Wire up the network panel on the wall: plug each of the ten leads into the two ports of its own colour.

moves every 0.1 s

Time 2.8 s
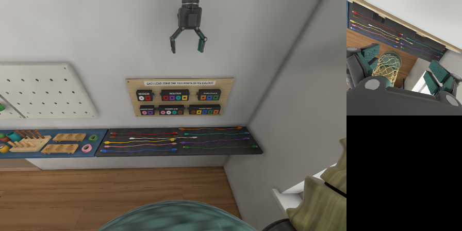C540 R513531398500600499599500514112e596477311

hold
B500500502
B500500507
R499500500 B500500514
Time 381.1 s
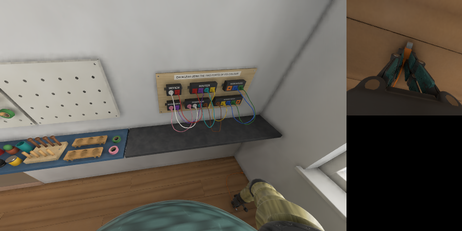C540 R647847324500600500401500484014e615675303

R500477500497500504500
R501461502496498506500
R500451501495495508500
R502448502496490508500
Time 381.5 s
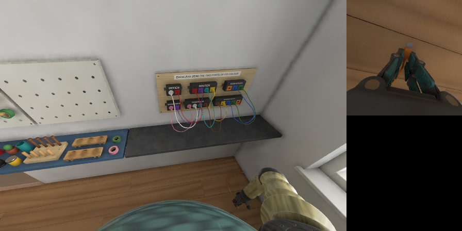C540 R647835325495600496402494482014e627658313

R502450503498485508500
R502451504500482507500
R503452505500481507500
R503452505500481507500e525454505
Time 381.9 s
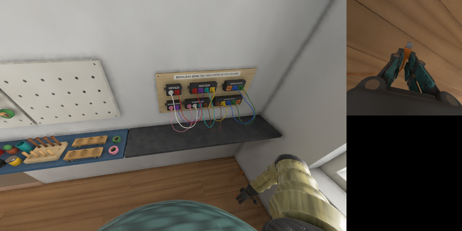C540 R648812326485599492411483458014e641636318

R503452504500482507500e524456502
R503451505500482507500e521455502
R503451505500481507500e518456502
R502452505500481507500e516457500
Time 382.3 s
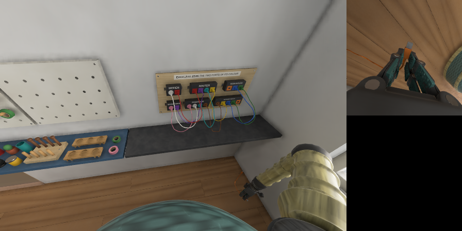C540 R649791328478597487428475435014e650616319

R503451505500481507500
R503449505500481507500
R503449505500482507500
R502450506500483506500e514461491
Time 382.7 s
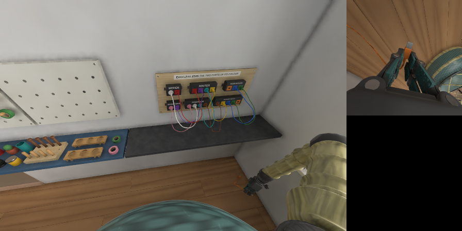C540 R651770331473595482451470418014e656597318

R502451506500483506500e513462489
R502454505501483505500e511464489
R502457505502484504500e510464488
R502459505503486503500
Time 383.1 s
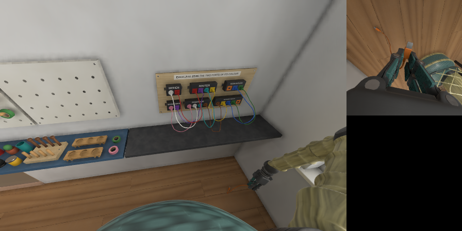C540 R652750333471593477474470408014e662581313

R502460505503487503500
R501460505503486503500e504467491
R501460505503486503500e497464500
R501458506504486503500e491461507
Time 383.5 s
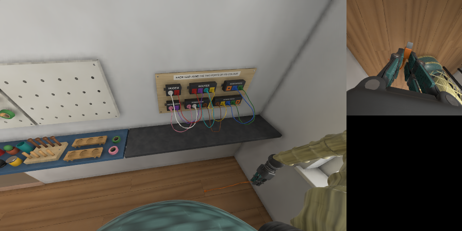C540 R652734335472593477494474403014e662566309

R501455506504485503500e488458508
R500449507504483503500e485455509
R500444508505482504500e481452510
R501441508505482504500e483452503
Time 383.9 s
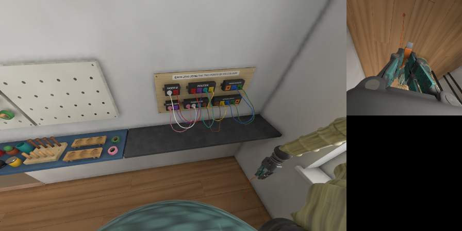C540 R651714338472593478519483403014e653545312

R501442508505482503500e491459490
R501442508505482503500
R501444507505482504500
R502444508505482504500
